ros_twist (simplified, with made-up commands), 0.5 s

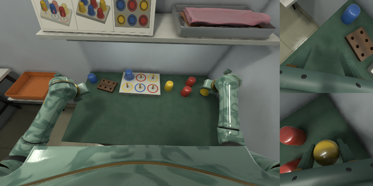R 491 -435 66, 46 -20 -86, -39 -92 1, 52. L 418 331 119, 44 24 -87, 49 -87 1, 70. Base. Head 0 58. Camera 120 0 605, 53 0 -85, 0 -100 0

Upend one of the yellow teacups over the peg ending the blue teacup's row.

right_twist: {linear: {x: 0.019, y: 0.054, z: 0.083}, angular: {x: 0.02, y: -0.01, z: 0.08}}
right_gripper: {position: 0.048}
left_twist: {linear: {x: 0.000, y: 0.000, z: 0.000}, angular: {x: 0.00, y: 0.00, z: 0.00}}
left_gripper: {position: 0.070}
cmd_vel: {linear: {x: 0.000, y: 0.000}, angular: {z: 0.000}}
head: {pan: 0.00, tilt: 0.00}
